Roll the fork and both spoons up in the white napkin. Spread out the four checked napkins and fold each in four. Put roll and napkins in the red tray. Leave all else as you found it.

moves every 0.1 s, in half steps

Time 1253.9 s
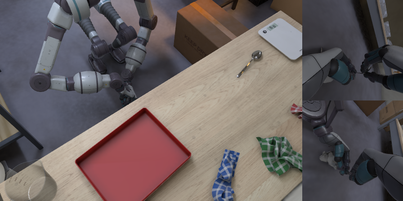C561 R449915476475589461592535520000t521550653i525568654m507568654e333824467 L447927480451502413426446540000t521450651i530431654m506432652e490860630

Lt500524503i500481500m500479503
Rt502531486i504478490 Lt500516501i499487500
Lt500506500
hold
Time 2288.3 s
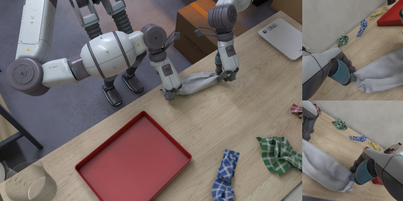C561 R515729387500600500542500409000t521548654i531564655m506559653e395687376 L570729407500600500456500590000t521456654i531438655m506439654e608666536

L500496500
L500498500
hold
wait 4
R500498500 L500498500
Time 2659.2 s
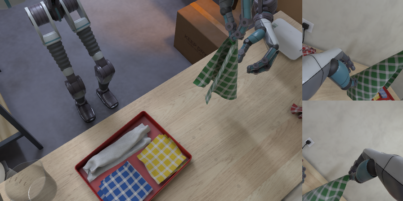C561 R552628371517581443563447444000t520551654i530564655m507562653e420579373 L577681388430541441436500577028t521466653i530418654m506417654e558651546

hold
hold
hold
hold
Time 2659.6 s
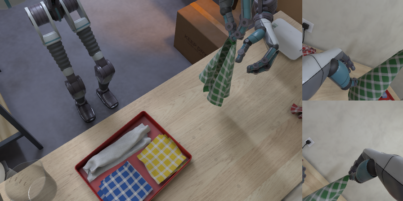C561 R552628370517581443563447444000t520551654i530564655m507562653e421579372 L577681388430541441436500577028t521466653i530418654m506417654e558651547

hold
hold
hold
hold
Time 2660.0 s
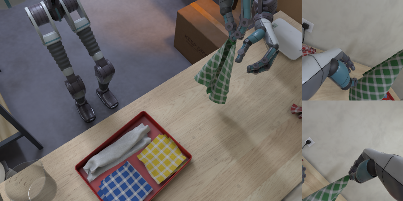C561 R552628370517581443564447444000t520551654i530564655m507562653e421579372 L577681388430541441436500577028t521466653i530418654m506417654e558651547

hold
hold
hold
hold
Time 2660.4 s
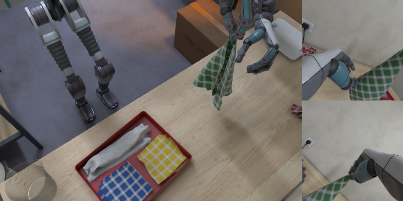C561 R552628370517581443564447444000t520551654i530564655m507562653e421579372 L577681388430541441436500577028t521466653i530418654m506417654e558651547

hold
hold
hold
hold
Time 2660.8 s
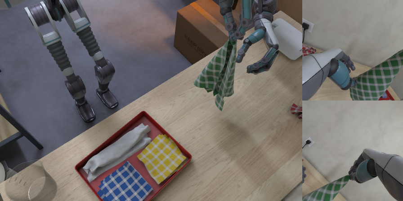C561 R552628370517581443564447444000t520551654i530564655m507562653e421579372 L577681388430541441436500577028t521466653i530418654m506417654e558651547

hold
hold
hold
hold
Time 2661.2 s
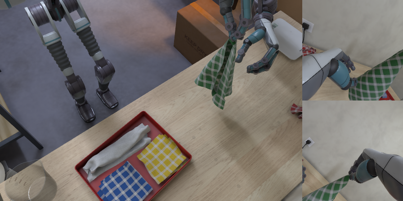C561 R552628370517581443564447444000t520551654i530564655m507562653e421579372 L577681388430541441436500577028t521466653i530418654m506417654e558651547

hold
hold
hold
hold
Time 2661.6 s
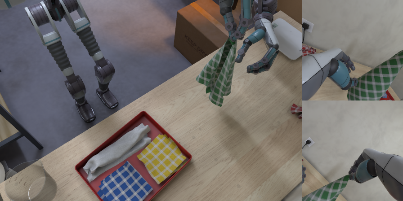C561 R552628370517581443564447444000t520551654i530564655m507562653e421579372 L577681388430541441436500577028t521466653i530418654m506417654e558651547

hold
hold
hold
hold
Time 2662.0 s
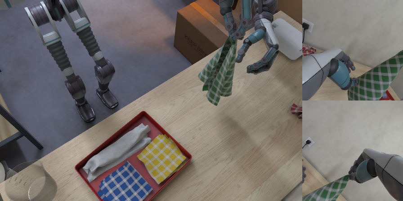C561 R552628370517581443564447444000t520552654i530564655m507562653e421579372 L577681388430541441436500577028t521466653i530418654m506417654e558651547

hold
hold
hold
hold
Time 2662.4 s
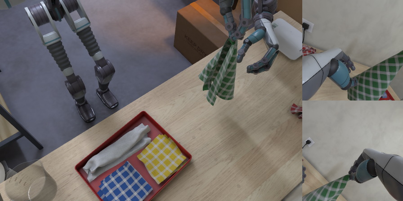C561 R552628370517581443564447444000t520552654i530564655m507562653e421579372 L577681388430541441436500577028t521466653i530418654m506417654e558651547

hold
hold
hold
hold
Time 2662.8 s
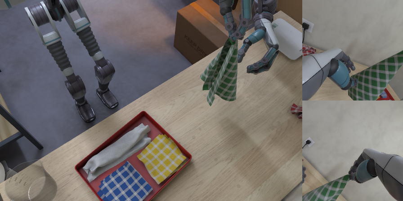C561 R552628370517581443564447444000t520552654i530564655m507562653e421579372 L577681388430541441436500577028t521466653i530418654m506417654e558651547

hold
hold
hold
hold
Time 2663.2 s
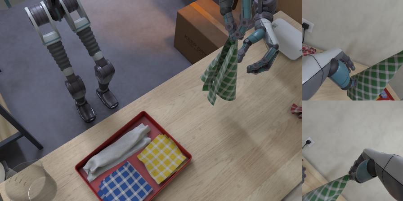C561 R552628370517581443564447444000t520552654i530564655m507562653e421579372 L577681388430541441436500577028t521466653i530418654m506417654e558651547

hold
hold
hold
hold
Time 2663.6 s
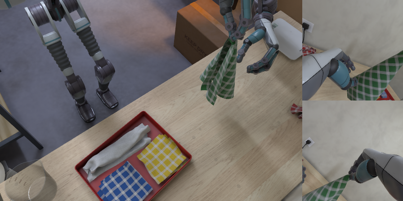C561 R552628370517581443564447444000t520552654i530564655m507562653e421579372 L577681388430541441436500577028t521466653i530418654m506417654e558651547

hold
hold
hold
hold
